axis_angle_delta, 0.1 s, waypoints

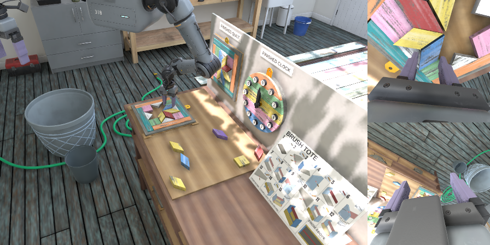R 529 -77 635, 0 0 -100, 0 -100 0, 94. L -161 123 67, 0 0 -100, 5 -100 0, 46. Base. Camera 1057 757 1034, -71 -31 -63, -41 91 1

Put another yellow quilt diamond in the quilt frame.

right position: 0.0 0.0 -0.1
left position: 1.7 0.7 1.1; rotation: -0.87 -0.39 0.30 0.1; gripper: 5.6
base: 0.0 0.0 0.0
